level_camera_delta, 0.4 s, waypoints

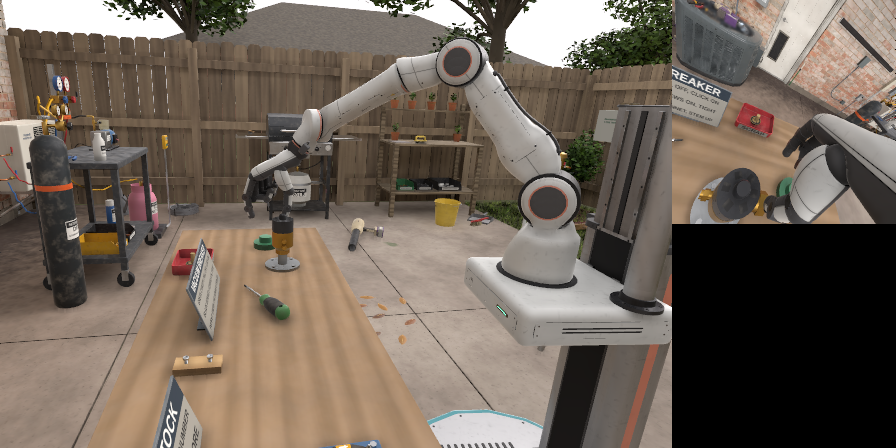R -186 321 1178, -1 100 -1, -99 -1 10, 49, tips 21 18 177, 22 116 178, 9 62 105, -14 57 93, -31 55 84. Camera 460, 1 28 96, 100 -4 0

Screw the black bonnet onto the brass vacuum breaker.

R548499466500500499501t500500500i500501500m500500500r500500500l500500500
